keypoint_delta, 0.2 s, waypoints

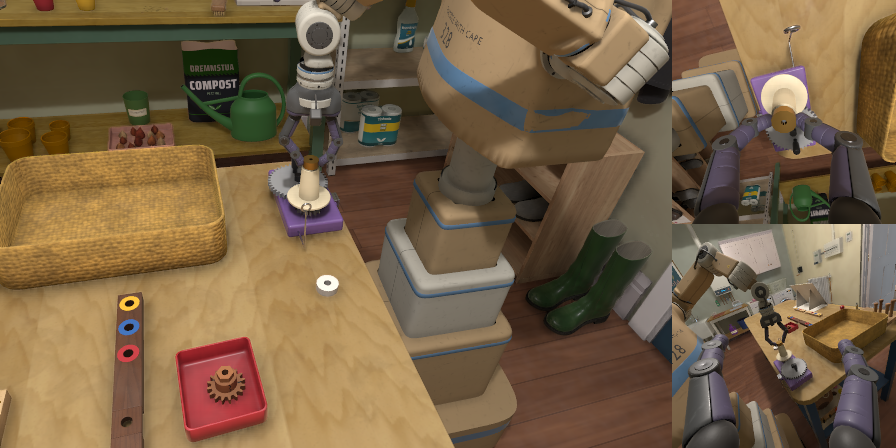R -32 292 1133, -15 7 -99, -93 33 16, 126, tips 0 -74 146, 0 74 147. L -6 490 779, 1 100 0, -99 1 -10, 22, tips 0 20 145, 0 -19 146. Base. Camera 637, 5 63 77, 100 -8 0

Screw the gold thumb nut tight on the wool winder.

R500500500500500499500500500 L500499500516500513484501484t500471485i500542475 B500500500
